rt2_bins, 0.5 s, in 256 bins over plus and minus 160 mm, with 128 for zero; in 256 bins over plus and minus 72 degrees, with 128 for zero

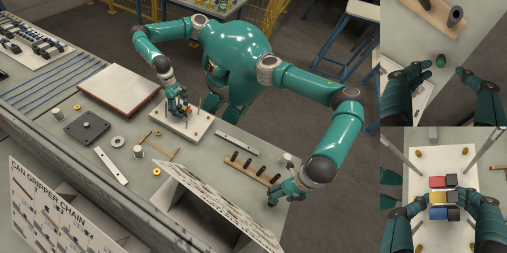R 427 62 73, -14 47 -87, 95 30 0, 44, tips 0 -31 145, 12 30 146, -12 30 146. L 417 609 76, 0 0 -100, -73 68 1, 46, tips 0 32 145, 12 -31 146, -12 -31 147. Base. Camera 862 527 765, -45 -42 -79, -75 66 8

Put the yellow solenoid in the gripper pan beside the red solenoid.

0 128 128 128 128 128 128 195 128 112 134 128 141 132 128 141 132 129 125 118 128 128 128 180 128 125 128 128 132 128 128 132 128 128 128 128
